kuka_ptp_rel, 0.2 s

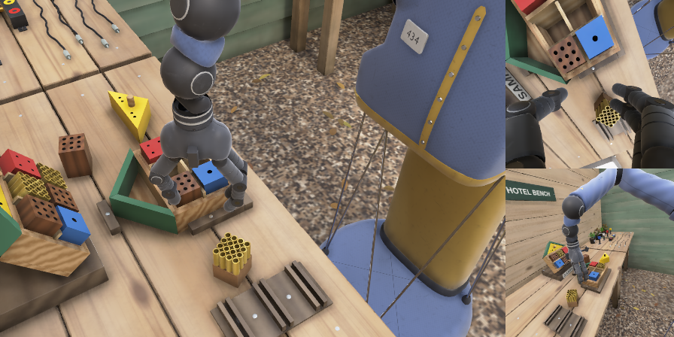R joints 126 23 -120 119 -62 22 37, 644 -46 124, 0 0 -100, -82 57 1, 77, tips 0 -51 177, 15 49 178, -15 49 178. Torso joints 599. Camera 899 483 797, -39 -57 -72, -83 56 1

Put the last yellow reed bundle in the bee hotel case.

PTP_REL {A1 0.01, A2 -1.85, A3 0.05, A4 -0.86, A5 0.78, A6 0.49, A7 -12.86}
GRIP(77.3)
